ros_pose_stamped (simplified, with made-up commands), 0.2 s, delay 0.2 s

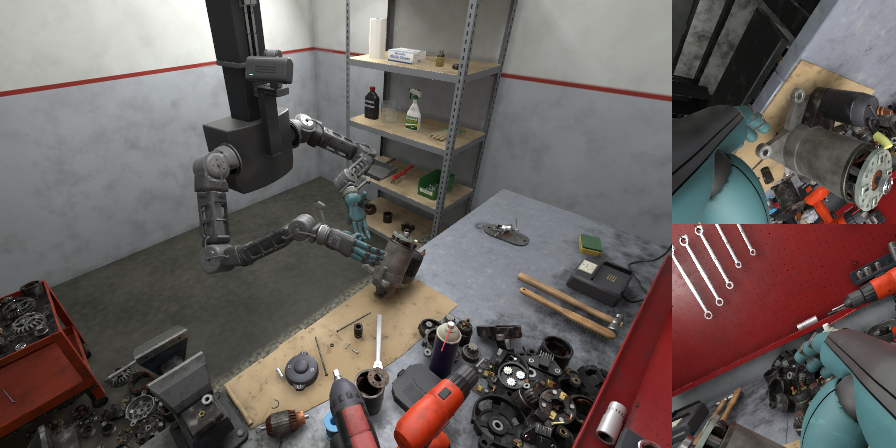R 659 -160 1111, 55 73 -40, 83 -51 20, 96, tips 15 -31 112, 21 124 112, 4 124 113, -13 125 110. L 552 -10 1092, 75 -59 29, -22 19 96, 96, tips 15 36 106, 21 -130 107, 4 -130 108, -13 -131 104. Base. Camera 1083 -910 1768, -50 66 -56, 81 59 -2
right_pose: {position: {x: 0.6589, y: -0.1600, z: 1.1107}, orientation: {x: -0.704, y: -0.455, z: -0.512, w: 0.190}}
right_gripper: {position: 0.0960}
right_thumb: {thumb_x: 0.0147, thumb_y: -0.0311, thumb_z: 0.1116}
right_index: {index_x: 0.0212, index_y: 0.1237, index_z: 0.1123}
right_middle: {middle_x: 0.0039, middle_y: 0.1245, middle_z: 0.1133}
right_ring: {ring_x: -0.0127, ring_y: 0.1247, ring_z: 0.1100}
left_pose: {position: {x: 0.5522, y: -0.0101, z: 1.0919}, orientation: {x: 0.533, y: 0.262, z: 0.346, w: 0.726}}
left_gripper: {position: 0.0960}
left_thumb: {thumb_x: 0.0150, thumb_y: 0.0365, thumb_z: 0.1064}
left_index: {index_x: 0.0211, index_y: -0.1298, index_z: 0.1074}
left_middle: {middle_x: 0.0037, middle_y: -0.1301, middle_z: 0.1080}
left_ring: {ring_x: -0.0127, ring_y: -0.1307, ring_z: 0.1043}
base: {forward: 0.0000, left: 0.0000, turn_left: 0.000}

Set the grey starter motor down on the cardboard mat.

finished: true
